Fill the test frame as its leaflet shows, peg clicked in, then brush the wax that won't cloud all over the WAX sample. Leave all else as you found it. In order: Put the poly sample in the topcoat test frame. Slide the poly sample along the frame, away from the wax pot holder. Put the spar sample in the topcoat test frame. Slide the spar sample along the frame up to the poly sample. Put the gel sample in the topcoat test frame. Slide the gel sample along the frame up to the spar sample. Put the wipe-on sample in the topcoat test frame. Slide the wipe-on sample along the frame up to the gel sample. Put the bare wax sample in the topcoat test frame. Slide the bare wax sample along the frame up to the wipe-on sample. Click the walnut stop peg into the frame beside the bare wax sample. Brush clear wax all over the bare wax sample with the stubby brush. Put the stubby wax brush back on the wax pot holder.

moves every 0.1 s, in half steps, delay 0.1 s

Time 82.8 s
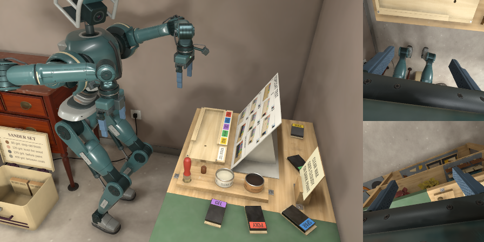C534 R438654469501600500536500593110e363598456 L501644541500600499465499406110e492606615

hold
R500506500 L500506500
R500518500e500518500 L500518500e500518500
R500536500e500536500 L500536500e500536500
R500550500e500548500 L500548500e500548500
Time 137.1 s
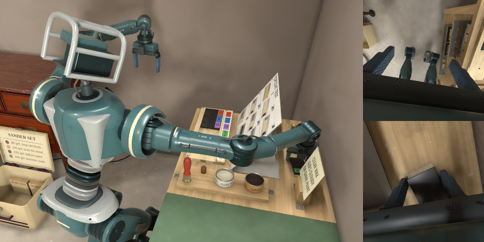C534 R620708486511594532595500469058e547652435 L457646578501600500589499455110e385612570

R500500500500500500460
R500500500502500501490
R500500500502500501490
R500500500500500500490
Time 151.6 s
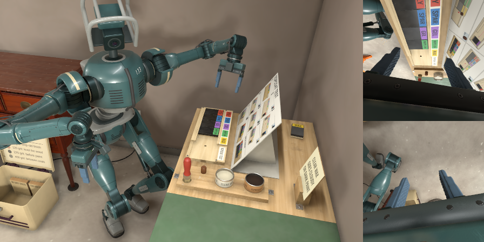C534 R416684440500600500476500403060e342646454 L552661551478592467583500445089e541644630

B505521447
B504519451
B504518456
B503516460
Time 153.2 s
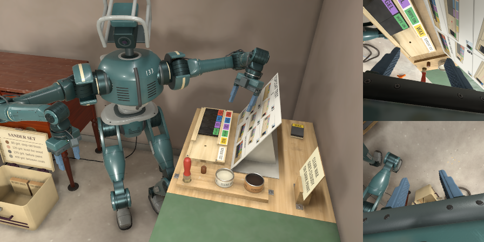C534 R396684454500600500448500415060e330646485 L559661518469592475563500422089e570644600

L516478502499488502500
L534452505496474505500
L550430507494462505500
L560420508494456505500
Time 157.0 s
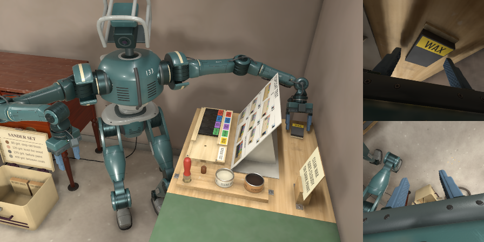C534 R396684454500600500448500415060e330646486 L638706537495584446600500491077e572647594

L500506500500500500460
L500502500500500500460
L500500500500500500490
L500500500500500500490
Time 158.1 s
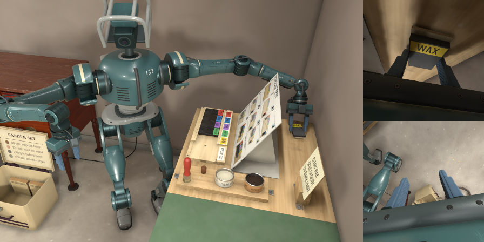C534 R396684454500600500448500415060e330646486 L638704537495584446600500491055e571647595

L485418504497508500500
L482402501496510499500
L481392495494512501500
L480388490494512501500
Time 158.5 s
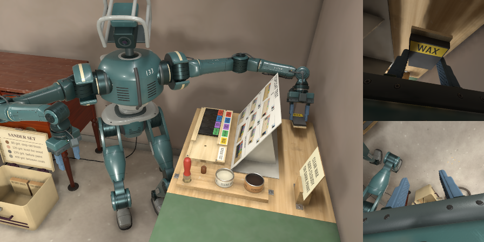C534 R396684454500600500448500415060e330646486 L634685537492582444599500485055e570646599

L482384481494512501500
L478384476496512499500e505464466
L475388473497512500500e504456465
L466390472497512498500e499460474
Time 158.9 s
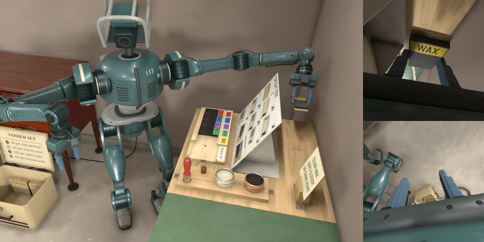C534 R396684454500600500448500415060e330646486 L630661533487580442597499476055e571639593

L456398472497512498500
L441404472498514496500
L428416473498516496500
L412432473498520496500
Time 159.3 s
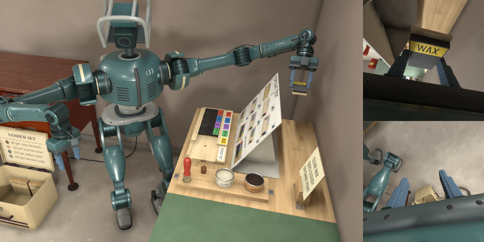C534 R396684454500600500448500415060e330647485 L619639528483580442594496467055e571634591

L402446473497522498500
L392466473497526498500
L387484474497528498500
L387506474498530499500
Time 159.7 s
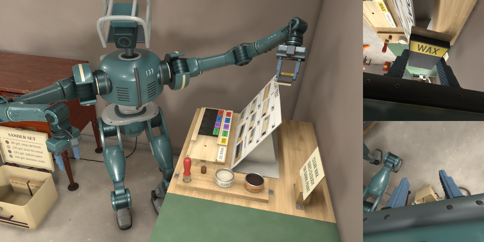C534 R396684454500600500448500415060e330647485 L598630522476580445587493452055e571636594

L387526474500534500500
L391546478500538500500
L399560478500538500500
L407572477502540501500
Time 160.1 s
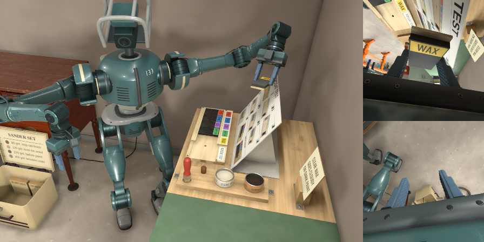C534 R396684454500600500448500415060e330647485 L574636517465580452572491432055e570641598

L413582476503542502500
L418588476503544502500
L422592474503544500500
L427594474503544500500e504490475
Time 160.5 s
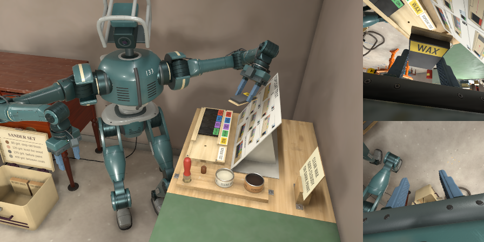C534 R396684454500600500448500415060e330647485 L556653512452581467548493413055e571642596

L428594476506546499500e506482462
L430592477506544499500e508484453
L431592475504544498500e508486440
L430590477504544498500e506486429
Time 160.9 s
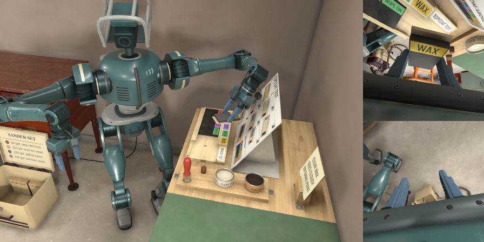C534 R396684454500600500448500415060e330646486 L541673506446583487517496402055e572639586

L431586478504542498500e502484421
L439576478504538498500
L449562481503532500500
L462544487503524500500
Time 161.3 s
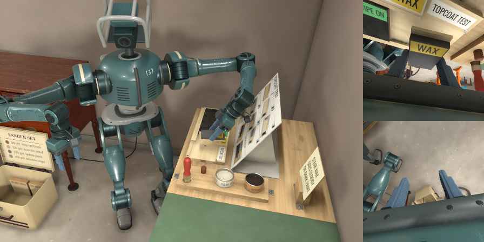C534 R396684454500600500448500415060e330646486 L527691501446584507487499401055e572636569

L476528492500514500500
L489512494500506500500
L498502499500502500500
hold
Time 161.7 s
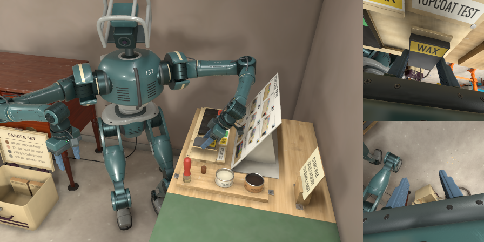C534 R396684454500600500448500415060e330646486 L522696500447584512478500403055e572637564

hold
L499510504500500503500
L497520508501500506500
L498524509501500508500
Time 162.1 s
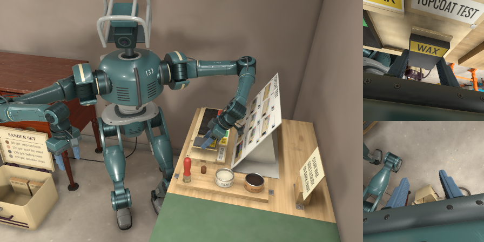C534 R396684454500600500448500415060e330646486 L522698500446583512478500403055e572638565

L500520507501500508500
L502514504
L500510503
L504506501
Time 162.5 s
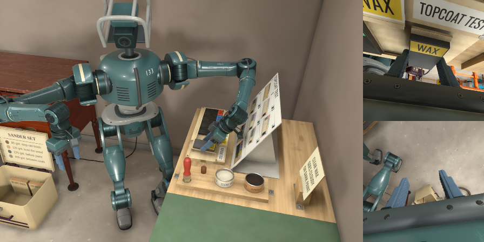C534 R396684454500600500448500415060e330646486 L522701501442581513478500403055e572640566

L506504499
L504502498500500497500
L500504500498500493500
L500506500497500490500
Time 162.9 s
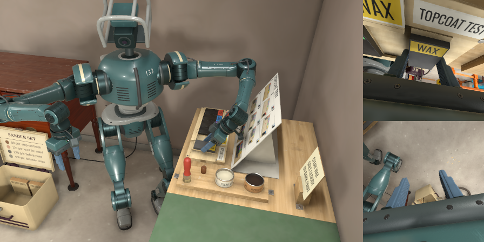C534 R396684454500600500448500415060e330646486 L523702501443581513478500403055e572640566

L500506500499500492510
L498504499499500494505
hold
hold
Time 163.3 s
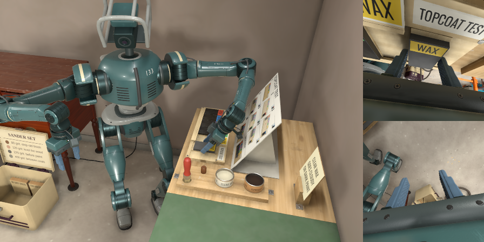C534 R396684454500600500448500415060e330646486 L522703501448584512478500402060e572639565

hold
hold
L502494507515500496500
L504490515530500493500
L506488525537500491500
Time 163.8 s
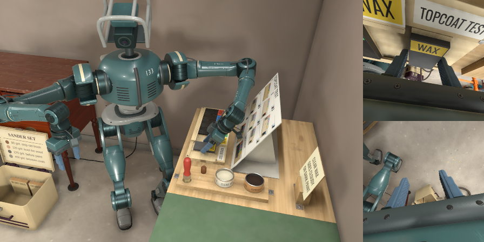C534 R396684454500600500448500415060e330646486 L523703502449584518478507403060e571638562

L509490534536500492500e492484474
L509494544521500496500
L510498550508500499500
L509500547
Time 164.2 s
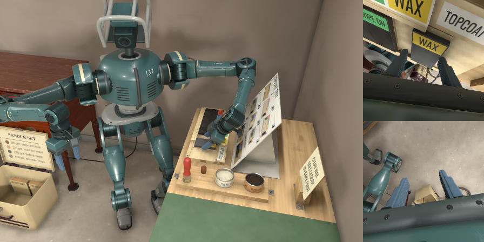C534 R396684453500600500448500415060e330646485 L524701510453581534479527406060e571637563

L508500536
L506500522
L505500514
hold
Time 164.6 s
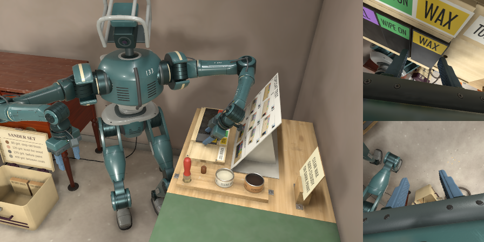C534 R396684454500600500448500415060e330646486 L526701517453581535479528406060e572638568

L500500503
hold
hold
L499484494500500497500
L498466483500496497500
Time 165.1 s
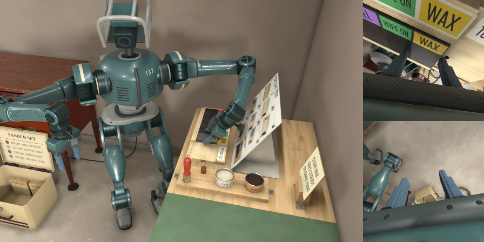C534 R396684454500600500448500415060e330646486 L526700517453581534479527406060e572638569

L493458462496484492500
L491460443492472487484
L489466422491456478500e491468476
L490476404490444470500e485458461
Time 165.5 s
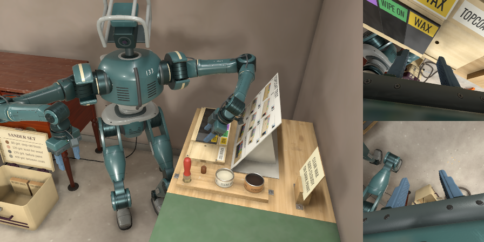C534 R396684454500600500448500415060e330646486 L524691505456587521501524403047e571633565

L490486394491438466500e478456446
L491494390493436462500e471454433
L492502391496434462500e459452419
L494506395499436462500e445452408
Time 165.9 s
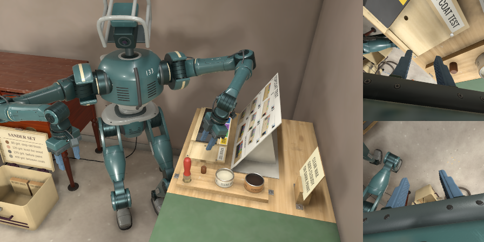C534 R396684454500600500448500415060e330646485 L522690483475597501549513414044e565623551

L496508406502444464500
L495510424506454469500
L496512446504466478500
L498508466502478487500
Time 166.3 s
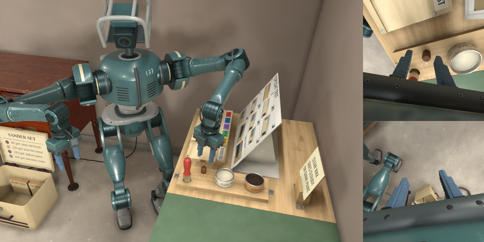C534 R396684454500600500448500415060e330647485 L521691466497600499577502436044e552617533

L501504486500490493500
L501502496
L500500500500500500500
hold
L500502500500500500496
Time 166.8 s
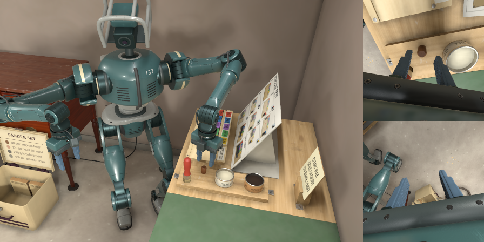C534 R396684454500600500448500415060e330647485 L521692464500600500580500440044e550617531

L498516499
L498530499502500501500
L496540499
L496542499
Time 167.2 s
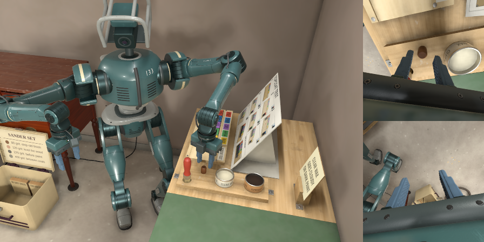C534 R396684454500600500448500415060e330647485 L521696464500600501580500440040e550619529

L496532499
L497520498500500500460
L498510499
hold
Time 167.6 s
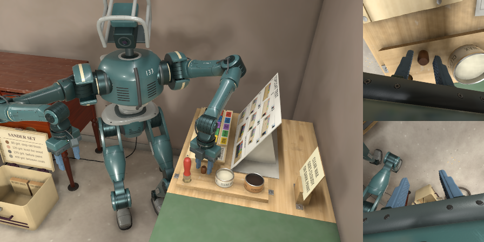C534 R396684454500600500448500415060e330647486 L520702464500600501580501440035e550622528

hold
L500500500
hold
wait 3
L500486500
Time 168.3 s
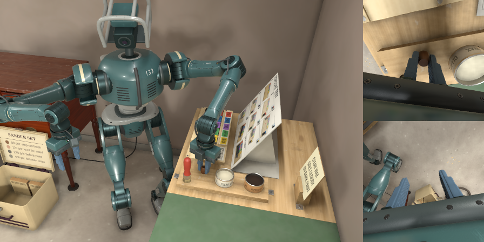C534 R396684454500600500448500415060e330647486 L520702464500600501580501440020e550622528

L500470503
L502458514500496500500
L503458530500492500500e511470531
L506462552500484500500e519466547
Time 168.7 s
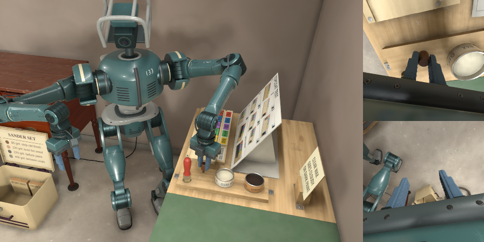C534 R396684454500600500448500415060e330647485 L520696466500600500581500442020e551617532

L509472574500478500500e537482563
L511486594500474500500e551500579
L515498606500472500500e556518588
L513510608500470500500e552528590
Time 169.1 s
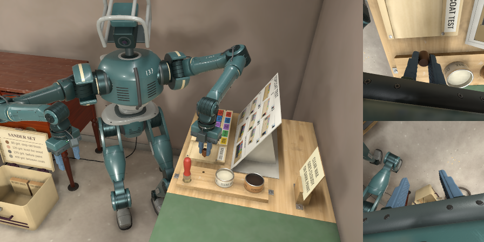C534 R396684454500600500448500415060e330646486 L522691483500600500590500456020e561617548

L512518600502470501500e541530581
L510524583503476500500e533538565
L507524563501482498500e524538548
L505522536500490500500
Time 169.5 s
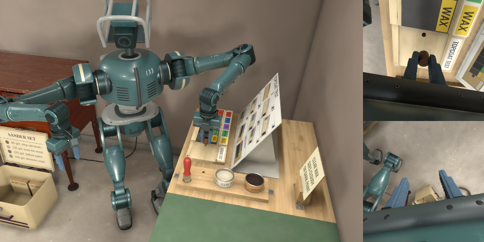C534 R396684454500600500448500415060e330646486 L525695502500600500597500474020e569624563

L502516517500494500500
L500508507
hold
L500500500
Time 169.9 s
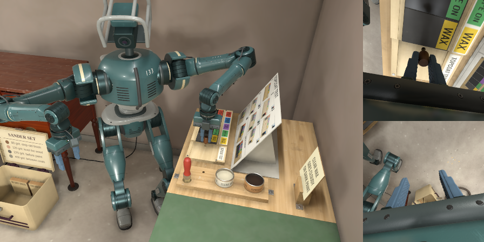C534 R396684454500600500448500415060e330646486 L525698506500600500598500478020e569626565

hold
L500502500
L502508501
L500516503
L500518503
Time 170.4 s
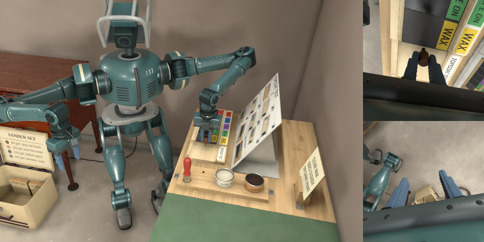C534 R396684454500600500448500415060e330646486 L525699506500600500598500478020e570626565

L500514500e502514497
L500512500e504518498
L500514500e504518498
L500516500
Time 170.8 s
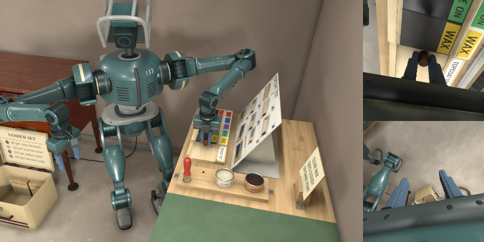C534 R396684454500600500448500415060e330646486 L525702506500600500598500478020e570629564

L500518500
L500520500
L500520500
L501518498
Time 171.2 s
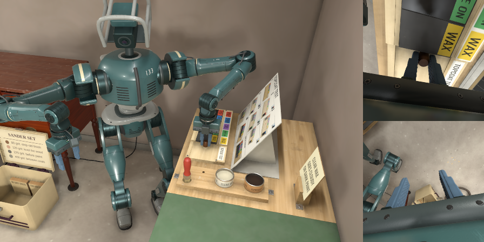C534 R396684454500600500448500415060e330646486 L525704506500600500598500478020e570630564

hold
hold
hold
L500510500
L500506500
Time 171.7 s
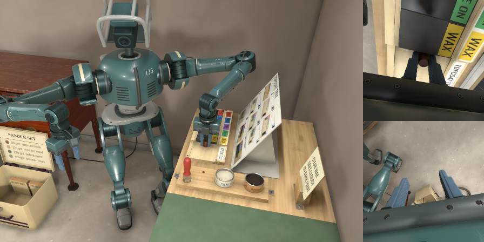C534 R396684454500600500448500415060e330646486 L525704506500600500598500478020e570630564

L501502498
L501498498
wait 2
L501498498500500500516
L501500498
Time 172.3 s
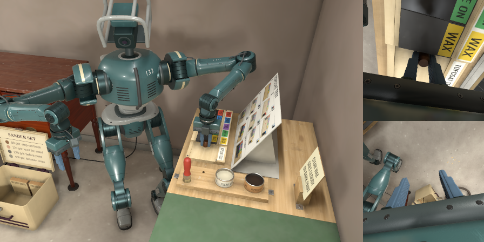C534 R396684454500600500448500415060e330646486 L525704506500600500598500478020e571630564

hold
hold
hold
hold
L499492502
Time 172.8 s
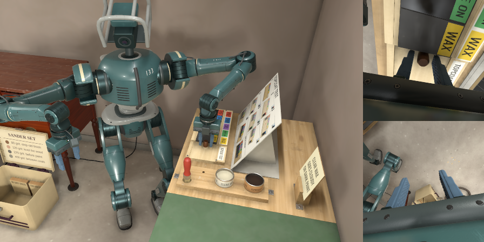C534 R396684454500600500448500415060e330646486 L525704506500600500598500478036e570630564

L500476500
L498458493
L493446480
L486440462500500500520
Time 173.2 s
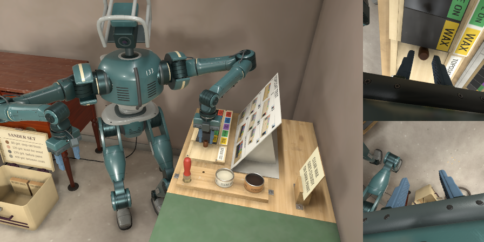C534 R396684454500600500448500415060e330646486 L525696505500600500598500478036e570628563

L480440444e475458451
L473444427
L467448412
L464452405
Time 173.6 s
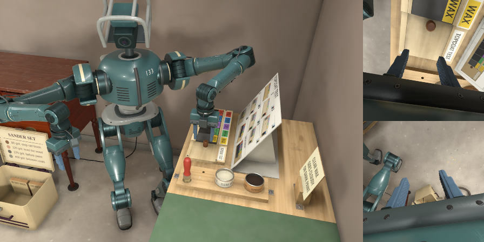C534 R396684454500600500448500415060e330647485 L519684490500600500598500478056e563619550

L464456402
L465462401
L465468401
L464476405498500499500
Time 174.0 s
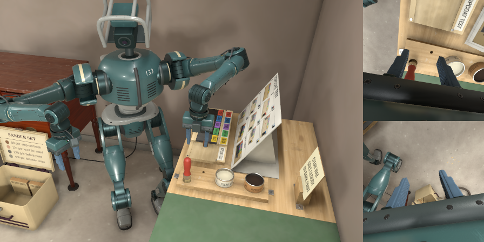C534 R396684454500600500448500415060e330647485 L511675469499600500598501478056e551616533

L468484416
L477492435
L485498456
L493500477
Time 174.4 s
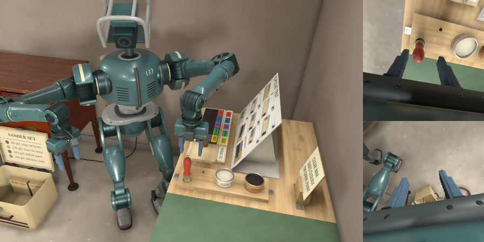C534 R396684454500600500448500415060e330647485 L505673455500600500598500478056e541617521

L497500490
hold
hold
hold
L500518500501500498492
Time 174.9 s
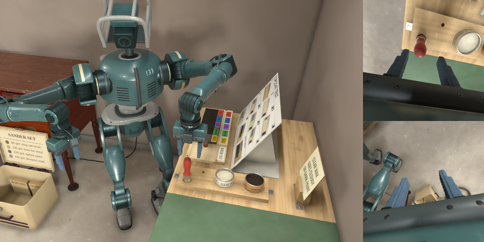C534 R396684454500600500448500415060e330647485 L505673453500600500598500478056e540617521

L496538499
L493556500e499516492
L493560500
L493546500
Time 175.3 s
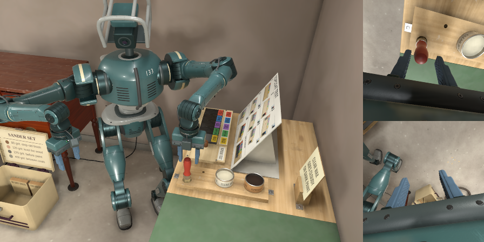C534 R396684454500600500448500415060e330647485 L504683453501600500598499478048e540621519

L494528501502500501460
L497514500500500500460
L500506500500500500460
L500502500
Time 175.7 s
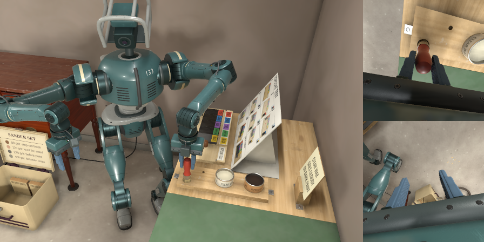C534 R396684454500600500448500415060e330647485 L503687453500600500598500478029e540622518

hold
hold
L500484500
L503466500
L517450498
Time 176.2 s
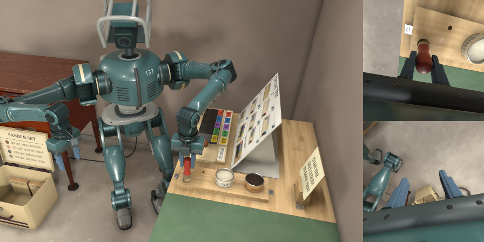C534 R396684454500600500448500415060e330647485 L503684453500600501597500478028e539621518

L534446495
L558450494
L580456490498498499500
L600466488497500498500
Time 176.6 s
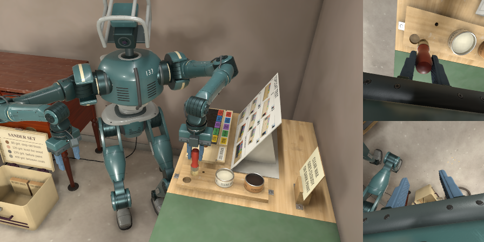C534 R396684454500600500448500415060e330647485 L515674452500600500598500478028e542618522

L610476488497500498500
L615486487
L617492488498500499500
L618496487497500498500
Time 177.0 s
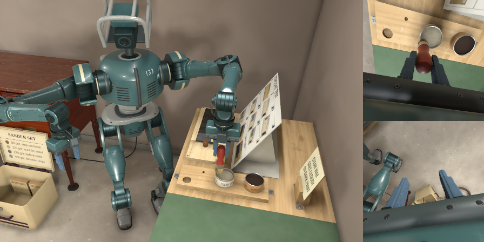C534 R396684454500600500448500415060e330647486 L539670449501600499598499478028e547621525

L615500487
L601506489497500498500
L586508490
L560508493
